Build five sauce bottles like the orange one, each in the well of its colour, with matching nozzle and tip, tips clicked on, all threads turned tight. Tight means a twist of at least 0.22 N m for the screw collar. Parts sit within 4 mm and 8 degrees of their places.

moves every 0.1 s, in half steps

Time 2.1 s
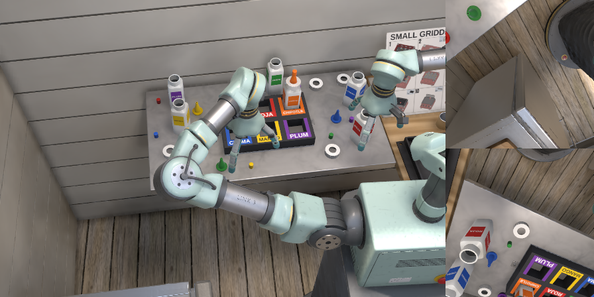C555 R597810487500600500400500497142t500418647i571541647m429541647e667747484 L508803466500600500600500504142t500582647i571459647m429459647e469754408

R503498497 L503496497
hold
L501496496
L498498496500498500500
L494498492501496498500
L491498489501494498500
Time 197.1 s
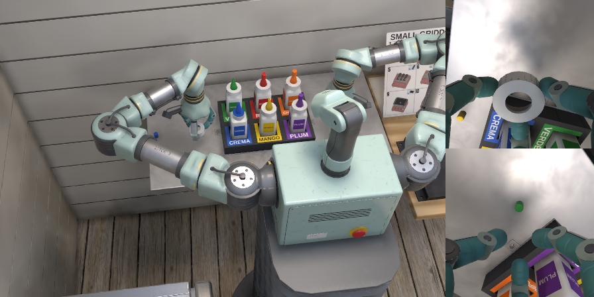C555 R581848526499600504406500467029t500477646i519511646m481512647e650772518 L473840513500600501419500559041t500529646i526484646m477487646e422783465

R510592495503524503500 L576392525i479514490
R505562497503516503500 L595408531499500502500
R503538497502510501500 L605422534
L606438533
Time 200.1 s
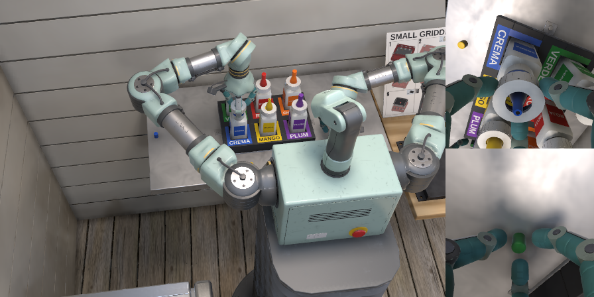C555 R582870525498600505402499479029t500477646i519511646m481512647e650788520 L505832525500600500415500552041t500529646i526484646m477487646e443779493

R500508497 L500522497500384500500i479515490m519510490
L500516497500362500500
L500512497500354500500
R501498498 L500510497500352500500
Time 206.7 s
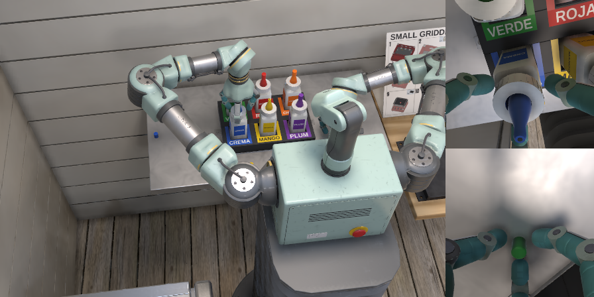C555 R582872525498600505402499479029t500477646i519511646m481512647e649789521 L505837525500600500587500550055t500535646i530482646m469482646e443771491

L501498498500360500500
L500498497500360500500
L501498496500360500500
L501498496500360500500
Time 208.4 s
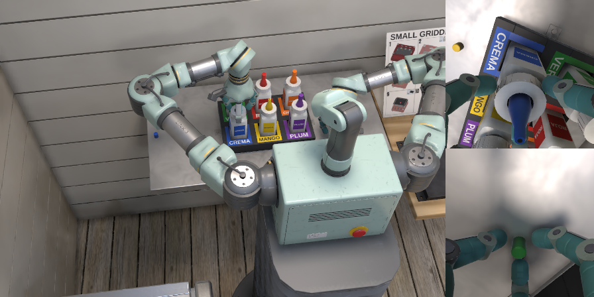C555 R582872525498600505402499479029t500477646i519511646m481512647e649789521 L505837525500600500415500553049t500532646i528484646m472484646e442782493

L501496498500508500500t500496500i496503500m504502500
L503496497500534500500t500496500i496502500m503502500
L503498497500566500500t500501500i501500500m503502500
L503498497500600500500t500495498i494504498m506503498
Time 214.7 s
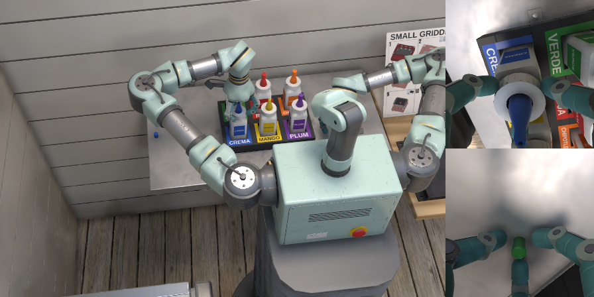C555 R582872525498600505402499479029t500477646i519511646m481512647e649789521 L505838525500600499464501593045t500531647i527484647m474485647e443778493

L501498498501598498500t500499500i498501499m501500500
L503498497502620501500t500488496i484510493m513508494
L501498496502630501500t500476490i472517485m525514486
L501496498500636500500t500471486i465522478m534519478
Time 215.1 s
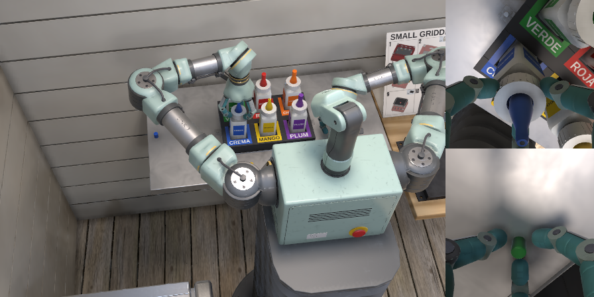C555 R582872525498600505402499479029t500477646i519511646m481512647e649789521 L505838525500600500531500595041t500529646i524484646m476487645e443775492

L501498498500636500500i467522479m533518479
L501496498500636500500
L500498497500636500500m532517480
L500498497500638500500
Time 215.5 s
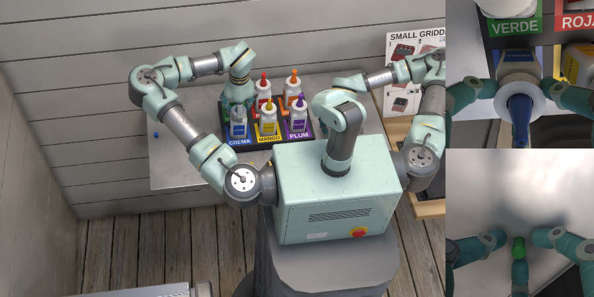C555 R582872525498600505402499479029t500477646i519511646m481512647e649789521 L505838525500600500590501544040t500529646i524484646m477487645e444771492

L501498498501638498500
L503498497501634498500
L501498498500618500500
L501496498500600500500i468523479
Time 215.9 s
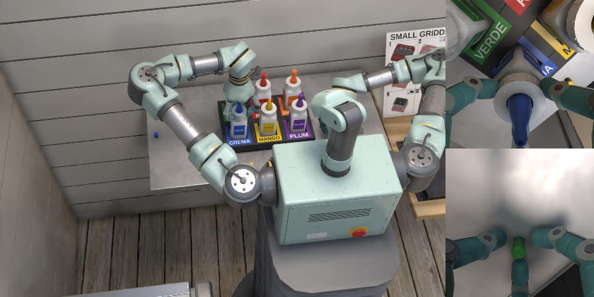C555 R582871525498600505402499479029t500477646i519511646m481512647e649789521 L505838525500600500596500471040t500529646i524484646m477487645e444768491

L501496498500586500500
L501496498501580498500
L501498498501578498500
L501498496500578500500
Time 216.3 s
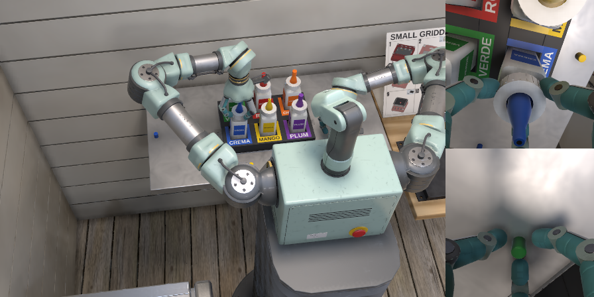C555 R582872525498600505402499479029t500477646i519511646m481512647e649789521 L505838525500600500571500430040t500529646i524484646m477487645e444766491

L501498496500576500500
L503496497500576500500
L501498498501578498500i469524479m532516481
L501498498501578498500
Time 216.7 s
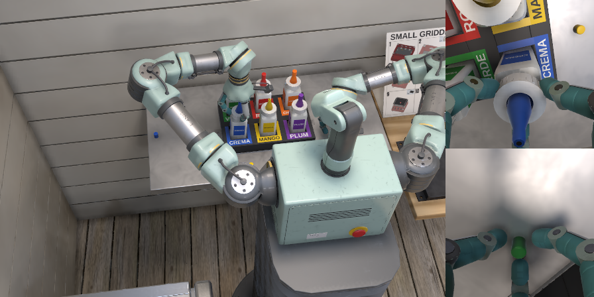C555 R582872525498600505402499479029t500477646i519511646m481512647e649789521 L505838525500600500534500406040t500529646i524484646m476488645e445765491

L501498498500578500500e507486501
L503496497500576500500
L501498498500500500500t500472486i472526480m535513480
Li475528480m537511479
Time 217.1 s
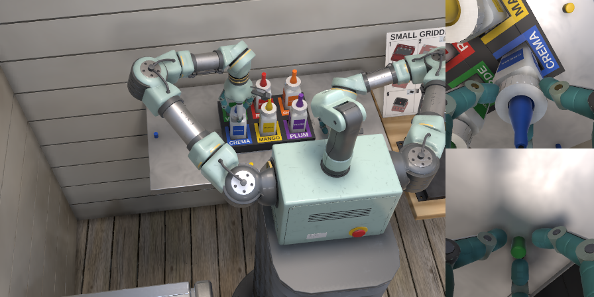C555 R582872525498600505402499479029t500477646i519511646m481512647e649789521 L505838525500600499511499401040t500529646i521483645m474490646e445763491

Li476529480m538510479
hold
hold
Rm501499500 Lt500473487i471525480m533515481
Rt500504500i496498500m504497500 Lt500486495i485512493m517507493
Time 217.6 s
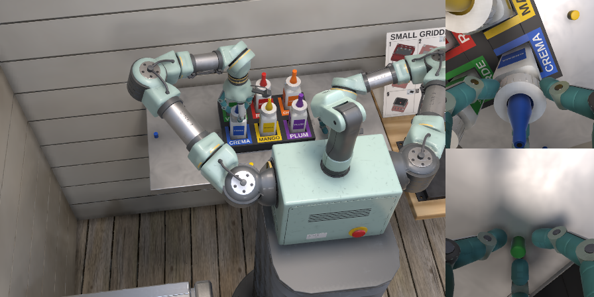C555 R582871525498600505402499479029t500477646i519511646m481511647e649789521 L504838525500600500519500402040t500529646i524484646m476488645e445763490

R501498498500498500500 L504498498500500500500t500501500i499500500m500500501
Rt500504500i496498500m504497500 Lt500502500i501500500m499499500
Rt500504500i496498500m505498500 L503496497t500503500i502499500m498498500
R501498498500498500500t500504500i496498500m505498500 L500480497t500503500i503499500m498498500
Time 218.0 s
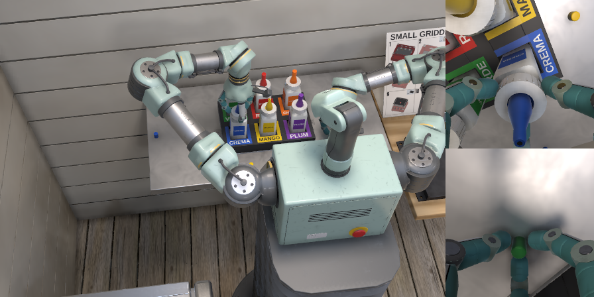C555 R582872525498600505402499478019t500482646i515509646m485508647e649789521 L505838525500600499519499402046t500532646i525482646m473487646e445763491

R500494497t500504500i496498500m505498500 L500460497500502500500t500505500i506498500m495496500
R501480496t500504500i496498500m505497500 L497434497500500500500t500504500i506499500m495496500
R500458497t500502500i498499500m501499500 L491418498500496500500
R500426497500496500500t500503498i495497497m505496496 L474422499500492500500
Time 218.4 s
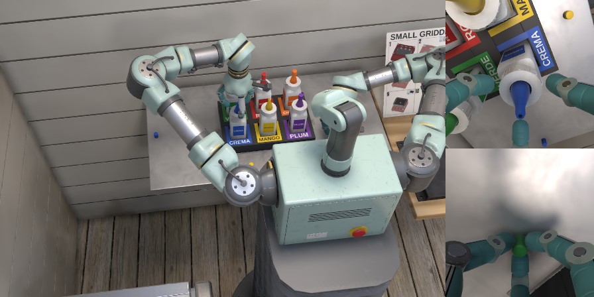C555 R582869525498600505403499477012t500485647i513507647m489507648e650787520 L504829525500600499519499402056t500537646i531481646m469483646e445759488

R496396499500490500500t500507496i490494494m510494493 L457440501500490500500
R489374501500484500500t500510494i486492491m514492491 L429472503500486500500
R482366503500482500500t500510495i487493492e492410488 L407500505500482500500
R474364506500478500500i488493493e482406487 L390528506502478501500
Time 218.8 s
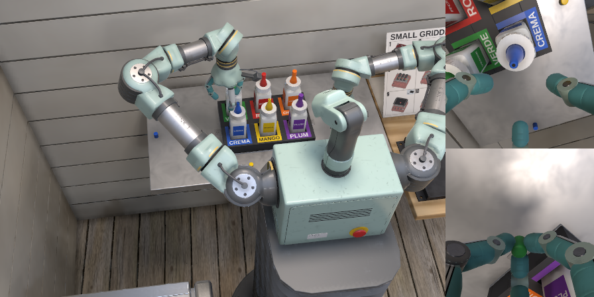C555 R581850526498600505405499470010t500486646i511507646m490506646e650775519 L494823526500600500526499403057t500537646i532481646m468482646e440757481

R464366509500478500500 L381548507502474501500
R451374511500476500500 L380560508502472501500
R440384515500478500500 L381568507500472500500
R428402520500478500500 L383570508500472500500
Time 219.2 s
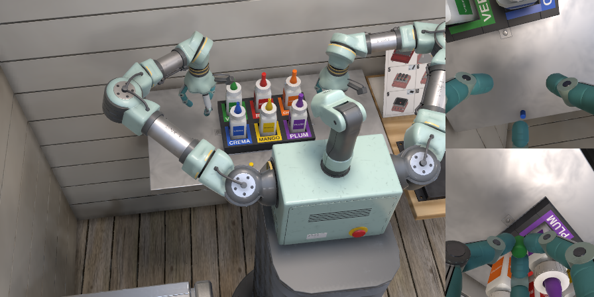C555 R573829528497600505409499458009t500486646i511507646m490506646e644760517 L474832528500600500541500409058t500537646i532481646m468482646e430764472

R418418522500478500500 L384570507500472500500
R407440526500476500500 L384572507502472501500
R396456530500476500500 L387572506502474501500
R385472533500476500500 L390574506500474503500
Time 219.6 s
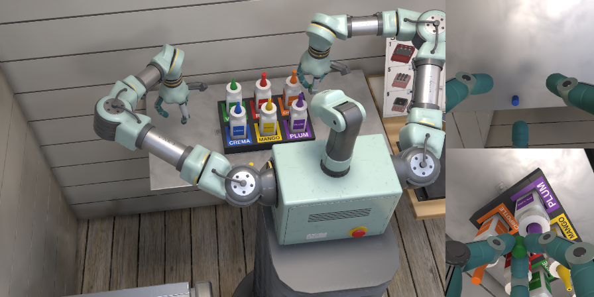C555 R558817533497600504416500446009t500486646i511507646m490506646e629753519 L454845529501600500555500417058t500537646i532481646m468482646e424773466

R375480536500476500500 L398576505500476503500
R371484537502476501500 L417570505502482501500
R371486537502476501500 L438562502502486501500
R371488537502476501500 L466544500
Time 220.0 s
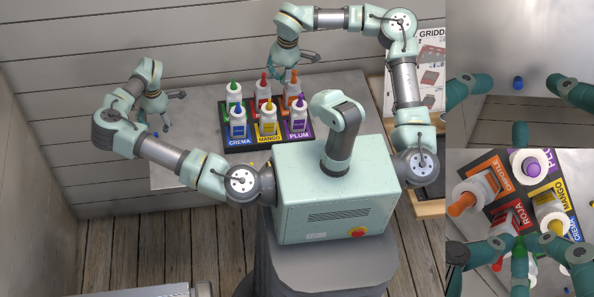C555 R535814539497600503425500434009t500486646i511507646m490506646e606752520 L438858530500600500565500424058t500537646i532481646m468482646e421780464

R372490536502476501500 L486526498502494501500
R376494534502478501500 L498512499
R382498534502482501500 L501502498
R399508529502484501500
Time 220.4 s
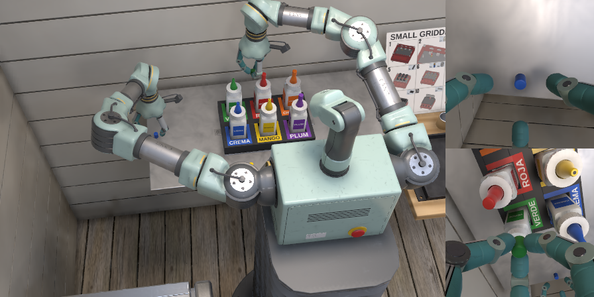C555 R514813546497600502434500425009t500486646i511507646m490506646e581756515 L436862530500600500567500426058t500537646i532481646m468482646e421782464

R417516524502488501500
R447520516503492503500
R474518506
R494510500502498501500
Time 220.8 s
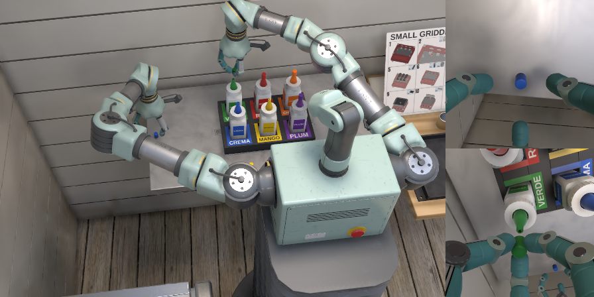C555 R502817550496600503438500421009t500486646i511507646m490506646e564763510 L435862530500600501567500426058t500537646i532481646m468482646e421782464

hold
Ri489492493m513493493
R504498495502500501500
hold
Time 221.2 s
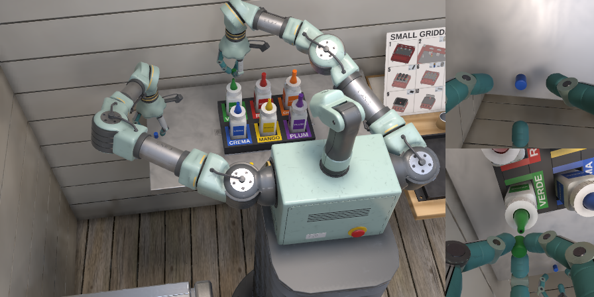C555 R501817550496600503439500421009t500486646i511506646m490506646e564763510 L436861531500600501567500426058t500537646i532481646m468482646e421782464

hold
hold
hold
hold
R507498495
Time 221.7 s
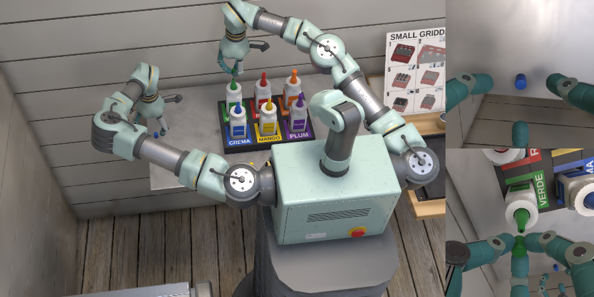C555 R501817550495600503439500421009t500486646i511506646m490506646e564763510 L436862531500600501567500426058t500537646i532481646m468482646e421782464

R508498494 L504496498
R508498494
hold
hold
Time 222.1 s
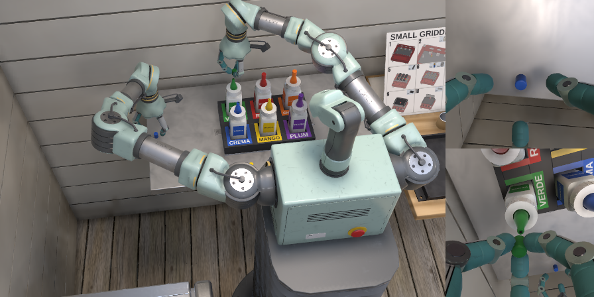C555 R502817550495600503439500421009t500486646i511506646m490506646e565763510 L436862531500600501567500426058t500537646i532481646m468482646e421782464

L503496497
hold
R504500495 Lt500497500i497502500m503501500
R504506495 L503498497t500489500i490506500m510505500
R502516494497500500500 L503500497
R502522494 Lt500489500i491506500m509505500
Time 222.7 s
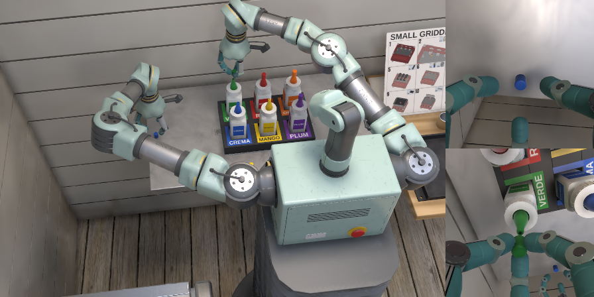C555 R502819549495600503439499421009t500486646i511506646m490506646e565764511 L436862530500600501567500426041t500528646i525485647m475486646e421782464

R502526494 L501502496t500498500i497502499m503501500
R502522494 L500508497t500495498i492505497m507504497
R504516495 L501516496t500501500i499500500m500500501
R505508497 L501526496t500496499i495503499m504503499
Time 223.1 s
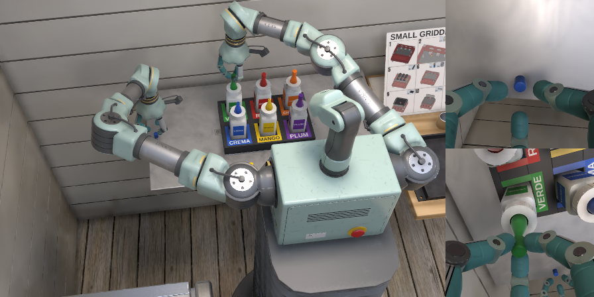C555 R501823549496600502439499421009t500486646i511506646m490506646e565766511 L436864530500600501567500426028t500523645i518490645m481489645e421783464

L503534497t500500502i501499502m499500502
L503536497t500499500i498501500m502501499
L501530498t500495498i493504497m508504497
L501520498500500500500t500500501i502499500m500500501
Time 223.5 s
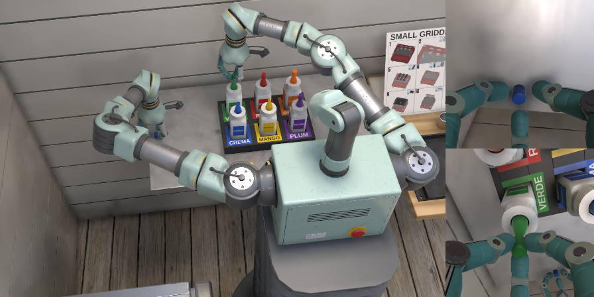C555 R501823549495600502439499421009t500486646i511506646m490506646e565766512 L436870530500600500567500426024t500521645i516490645m483490645e422785465

Rm511493493 L501510498t500501501i503498501
hold
L504498498
hold
hold
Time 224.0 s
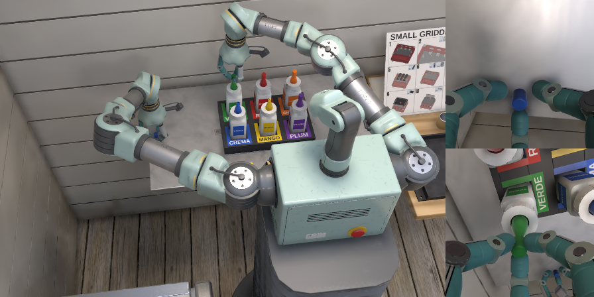C555 R501823549495600502439499421009t500486646i511506646m490506646e565766512 L436871530500600500567500426028t500522647i519489646m481489647e422786465

R504504495t500517490i479488485m520488486
R504510495t500526483i469482473m531482474
R504516495t500528481i467480470m533481470
R504520495
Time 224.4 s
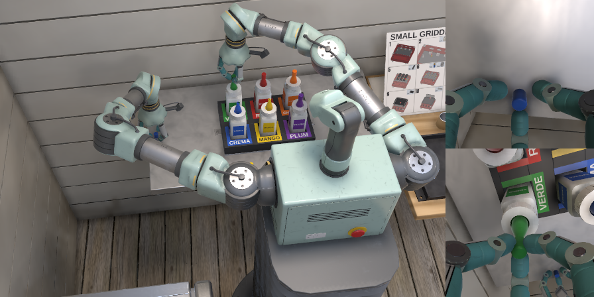C555 R501824549495600502439499421008t500487645i510506645m491506645e565767512 L436871530500600500567500426028t500522647i519489646m481489647e422786465

R504522495i468480471
R504520495
R504516495m531480472 L501498498
hold
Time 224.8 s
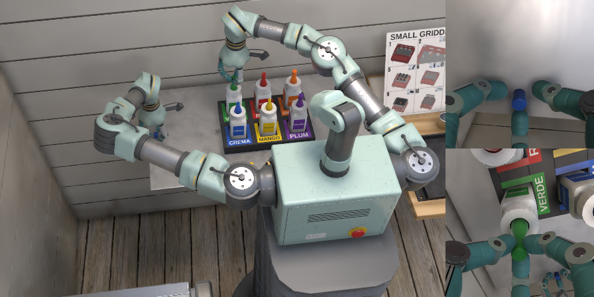C555 R501826549495600502439499421007t500488645i510506644m492506645e566768512 L436871530500600500567500426028t500522647i519489646m481489647e422786465

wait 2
R504506495t500515492i482489488m517489488
R504504495t500499500i499500500m501500500
R504500495500498500500t500499500i501501500m499501500
R504496495t500498500i502501500m498501500
R505486497t500497500i503501500m498501500
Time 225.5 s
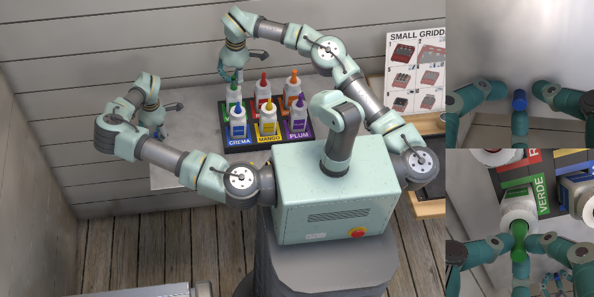C555 R501826549495600502439499421012t500485645i511507645m489508645e566768512 L436872530500600500567500426028t500522647i519489646m481489647e422786465

R504474495500502500500
R504470495498502499500
R502470494500500497500i503501500m496502500e473508485
R504474495498498496500t500498501i503502501m495502501e473528488
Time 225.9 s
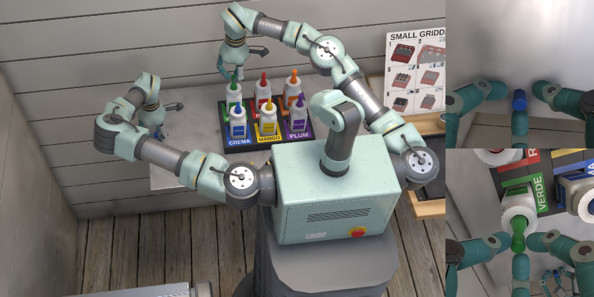C555 R501822549496600502439499421016t500483645i514508645m488509645e564766511 L436871530500600500567500426028t500522647i519489646m481489647e422786465

R507480495i503502501e477536496
Rt500498501i503501501m497501501e483532499
R510496495498502499500i502501501
R507496495
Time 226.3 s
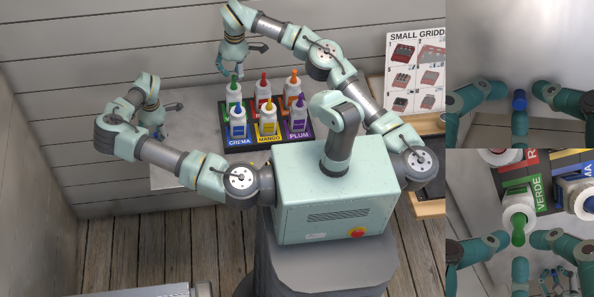C555 R501820549498600501439499421023t500481646i517510646m483510646e563770511 L436872530500600500567500426028t500522647i519489646m481489647e422786465

Rt500499500m499500500
hold
hold
hold
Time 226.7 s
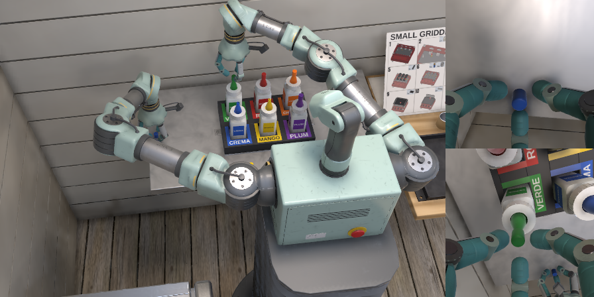C555 R501820549498600500439499421024t500480646i518510646m483510646e562771511 L436871530500600500567500426028t500522647i519489646m481489647e422786465

Rt500504500i496498500m504498500
hold
R507498495500498500500t500504500i496497500m504498500
Rt500504500i496497500m504497500
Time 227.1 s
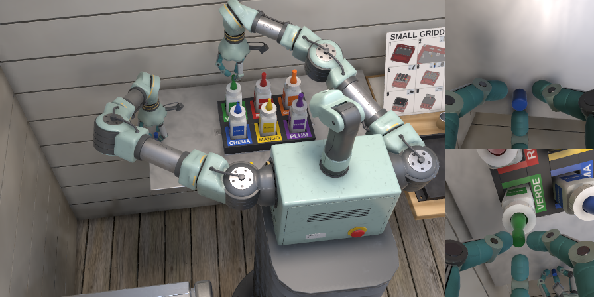C555 R502820549498600500439499421016t500484646i514508647m486508646e562771511 L436872530500600500567500426028t500522647i519489646m481489647e422786465

Rt500504500i496497500m504497500
R505500494502498501500t500504500i495498500m504497500
R505504494500500500500t500504500i495498500m504497500
R504510495500502500500t500504500i495498500m504498500
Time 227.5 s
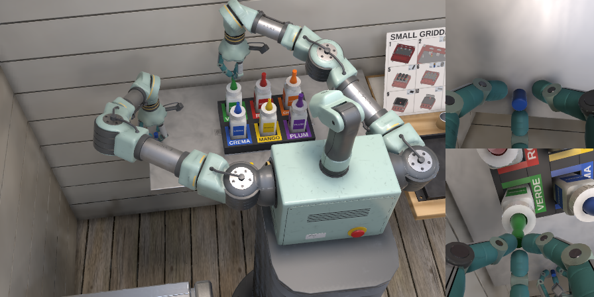C555 R502820549498600500440499420005t500489646i509505647m491505647e563771511 L436872530500600500567500426028t500522647i519489646m481489647e422786465

R505516497t500504500i495497500m505498500
R504520495t500504500i495497500m505498500
R505526497501500498500t500505500m504498500
R504532495t500501500i497498498m502498499
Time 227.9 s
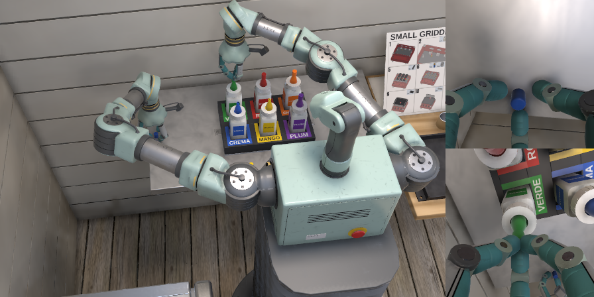C555 R502822549498600501439500421000t500492647i507504648m493505648e563772512 L436871530500600501567500426028t500522647i519489646m481489647e422786465

R503532497t500510493i484490488m515491489
R503526497t500520486i472483476m527484477
Rt500527480i465479465m535480466
Ri466480467
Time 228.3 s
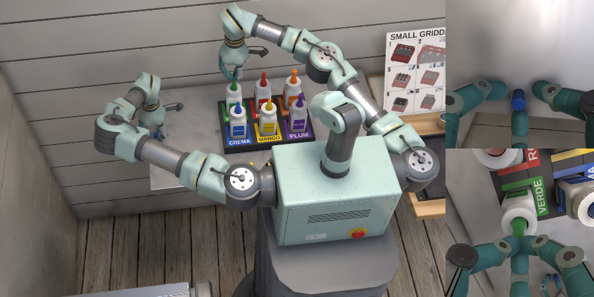C555 R502823549498600502439500421000t500492646i506504647m493504647e563773512 L436871530500600500567500426028t500522647i519489646m481489647e422786466

Rm534480467
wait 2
R503502497t500522484i470482472m530483472 Lt500495500i497502501m505503500
R505484497t500503494i490494489m510494489
R510464498t500479500i517509499m484509499 L501498498500502500500t500495500i496503500m505503499
R524446497t500471501i527516500m474515500 L503496497t500495500i495503499m505503499
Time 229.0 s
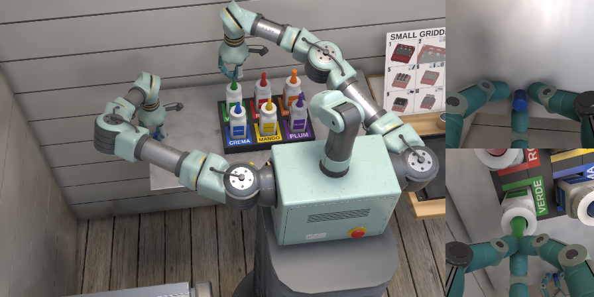C555 R502822550499600501439500421002t500488643i506503644m493503643e562772511 L435872530500600500567500425019t500518647i516490647m485492647e422786466

R555444497t500472503i527517503m473517503 Lt500495500i495503500m505503500
R588452499t500486501i517510501m484510501 L504490495500502500500t500495500i495503500
R618466503t500496500m494504500e625484557 L505478497500500500500t500497500i498501500m502501500
R635476508i502501500 L510460498t500496498i495503497m505503497
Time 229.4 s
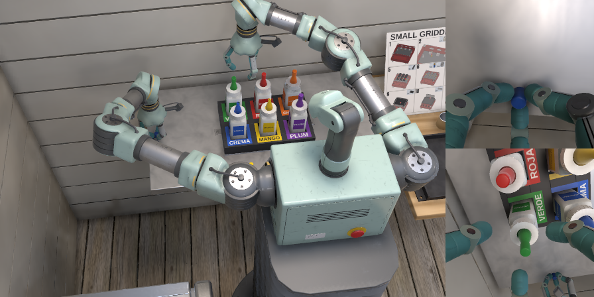C555 R513814550499600501439500421059t500462646i532519646m468519646e577765518 L436871530500600500566500425012t500514647i513492648m488493648e422786465

R641486510 L528438498500498500500t500493495i490506493m511506493
R643490508 L549420495t500490494i486508491m514508491
R642492506 L576410491
R642492506 L594406488i487507493
